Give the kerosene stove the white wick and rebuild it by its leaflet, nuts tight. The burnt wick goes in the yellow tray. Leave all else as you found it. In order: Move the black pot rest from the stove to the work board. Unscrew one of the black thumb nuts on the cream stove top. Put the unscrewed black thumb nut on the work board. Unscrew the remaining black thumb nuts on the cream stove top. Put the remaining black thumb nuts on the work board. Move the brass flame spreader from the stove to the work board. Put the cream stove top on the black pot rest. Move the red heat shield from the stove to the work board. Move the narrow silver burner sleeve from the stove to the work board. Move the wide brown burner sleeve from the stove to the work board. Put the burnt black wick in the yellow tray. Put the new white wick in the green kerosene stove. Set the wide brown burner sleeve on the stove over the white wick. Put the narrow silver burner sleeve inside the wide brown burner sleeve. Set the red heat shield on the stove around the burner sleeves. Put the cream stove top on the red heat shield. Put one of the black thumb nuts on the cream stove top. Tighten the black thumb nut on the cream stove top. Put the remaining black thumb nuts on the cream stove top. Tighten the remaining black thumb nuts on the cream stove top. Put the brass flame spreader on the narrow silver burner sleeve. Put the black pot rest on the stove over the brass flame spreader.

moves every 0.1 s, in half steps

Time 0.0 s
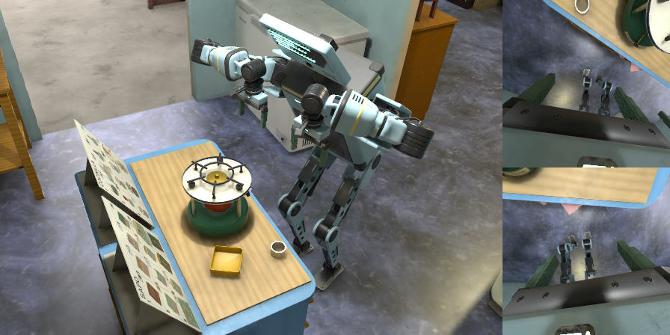C540 R507760628500600499431501572110e457717687 L552739548500600501431499572110e623703526

hold
R500494500e498510494 L500494500e495508494
R500482500e493522483 L501480502e484522485
R500468500498500501500e493520477 L500466500498500501500e477522483
R500454500e497512476 L500454500e474512486
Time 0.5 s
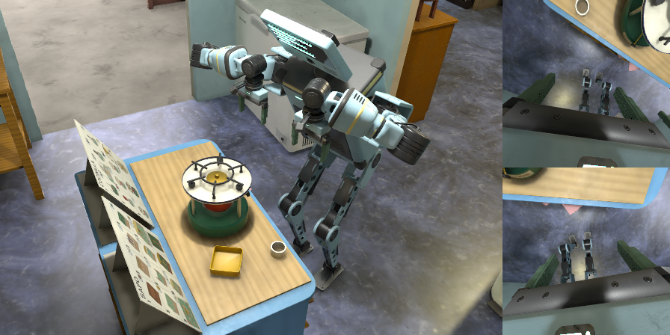C540 R507754628499600498431501572110e456720684 L552733548499600500431500572110e620706523

R500444500e503500476 L501444502e472500493
R500446500e505486485 L501446502500500500500e480488499
R500460500498500501500e506482492 L500460500e490484501
R500468500e506484495 L500468500e494480502
R501470502e507484496 L501468502e498476504
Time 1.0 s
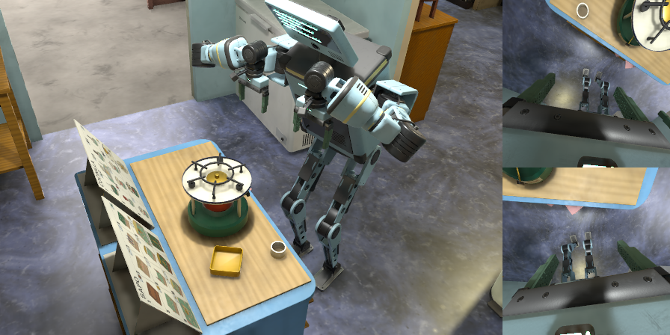C540 R507741628499600498431501572110e457718680 L553720548499600500431500572110e616703523

R501466502e509484495 L501466502e502470506
R500466500e510484496 L500466500e504468507
R500470500e511486498 L499470498e504470507
R499474498e513492499 L499476498e505472509
R499486498502500499500e515494505 L496488498502500499500e508474509
